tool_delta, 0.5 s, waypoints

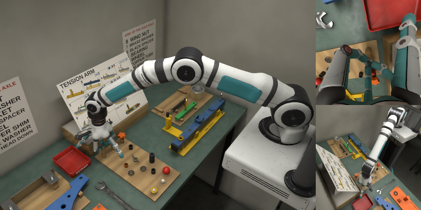R -233 883 828, 0 100 0, 26 0 97, 15, tips 0 -16 132, 104 -34 137, 9 12 132, -9 12 132, -105 -34 135. Base. Camera 953, 1 61 79, 100 -2 0

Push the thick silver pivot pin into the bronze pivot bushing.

R500499469500500500485t500510492i497501503m493490492r508491492l512504508
